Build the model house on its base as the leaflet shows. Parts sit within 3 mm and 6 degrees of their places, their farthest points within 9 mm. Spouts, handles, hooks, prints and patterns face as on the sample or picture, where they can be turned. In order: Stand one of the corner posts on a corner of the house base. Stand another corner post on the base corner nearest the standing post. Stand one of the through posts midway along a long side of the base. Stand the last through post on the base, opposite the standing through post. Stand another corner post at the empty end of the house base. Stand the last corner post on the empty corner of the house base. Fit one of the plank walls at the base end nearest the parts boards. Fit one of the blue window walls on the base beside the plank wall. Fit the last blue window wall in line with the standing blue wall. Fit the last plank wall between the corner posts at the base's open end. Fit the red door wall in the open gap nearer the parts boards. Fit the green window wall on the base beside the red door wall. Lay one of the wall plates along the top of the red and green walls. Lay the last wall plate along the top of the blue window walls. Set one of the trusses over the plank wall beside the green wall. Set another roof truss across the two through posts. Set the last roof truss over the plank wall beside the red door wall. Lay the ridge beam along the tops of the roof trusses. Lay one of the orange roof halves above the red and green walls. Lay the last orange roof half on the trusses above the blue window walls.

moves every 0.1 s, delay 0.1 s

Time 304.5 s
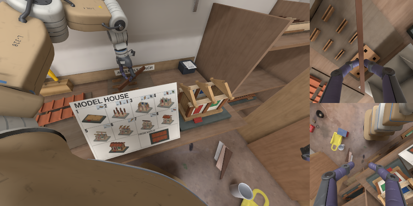C549 R600566260499600500410500543034t500475646i500525647e626494213 L465595375501600502587500451005t500512645i500490646e436513328 E525550

B516490434
B515491440
B512492450
B510493459
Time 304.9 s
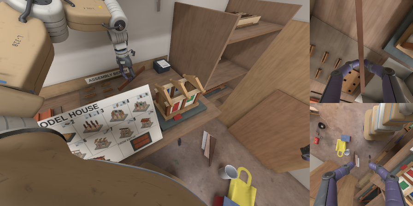C550 R600566260499600500410500543034t500475646i500525647e625494212 L465596375501600502587500451005t500512645i500490646e435513328 E525550

B507495469
B505497480
B503499490
hold
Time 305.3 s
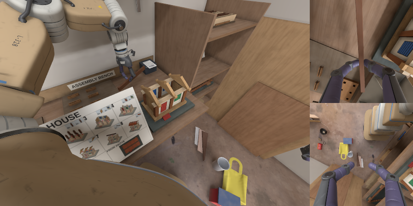C549 R600566260499600500410500543034t500475646i500525647e625494213 L465595375501600502587500451005t500512645i500490646e435513328 E525550

hold
hold
hold
hold
